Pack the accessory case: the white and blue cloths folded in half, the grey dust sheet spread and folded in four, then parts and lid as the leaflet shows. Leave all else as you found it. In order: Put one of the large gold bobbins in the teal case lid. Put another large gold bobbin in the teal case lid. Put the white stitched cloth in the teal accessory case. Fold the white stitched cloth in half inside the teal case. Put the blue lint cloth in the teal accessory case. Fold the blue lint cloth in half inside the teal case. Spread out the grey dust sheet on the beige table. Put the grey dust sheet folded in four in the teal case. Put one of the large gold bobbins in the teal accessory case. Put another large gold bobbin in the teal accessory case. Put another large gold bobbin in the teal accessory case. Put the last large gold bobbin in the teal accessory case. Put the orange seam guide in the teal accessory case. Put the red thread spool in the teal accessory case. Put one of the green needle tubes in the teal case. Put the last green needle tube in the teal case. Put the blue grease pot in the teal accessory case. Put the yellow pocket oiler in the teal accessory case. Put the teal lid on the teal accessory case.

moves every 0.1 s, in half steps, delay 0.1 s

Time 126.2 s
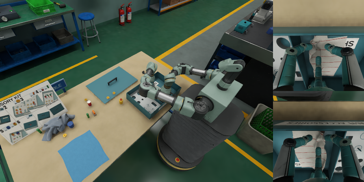C550 R577753444500600500403500475040t500472646i524514647m475514647e619711497 L544752477501600499527501596040t500528647i524486647m475486646e529687410

R510444505e495468508 L505444504
R514430507500496500500e496456512 L506430506500496500500
R518420510500494500500e497450514 L506420506500494500500
R519414511500492500500 L505414508500492500500
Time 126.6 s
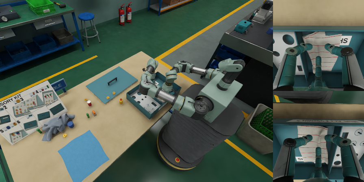C550 R578743445500600500404500473040t500472646i524514647m475514647e618706499 L545743478501600499526500597040t500528647i524486647m475486646e529682410

R520410513500492500500 L505410508500492500500
R519410511500492500500 L505410508500492500500
R519414511500494500500 L505414508500494500500
R515426509500494500500 L506426506500494500500
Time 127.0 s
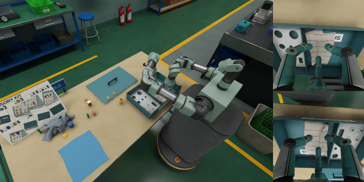C550 R581729447499600500405499469040t500472646i524514647m475514647e618695501 L545729480501600499521500598040t500528647i524486647m475486646e530673411

R514442507 L506440506
R510462505 L504462502
R507478503500498500500 L503478501498498501500
hold
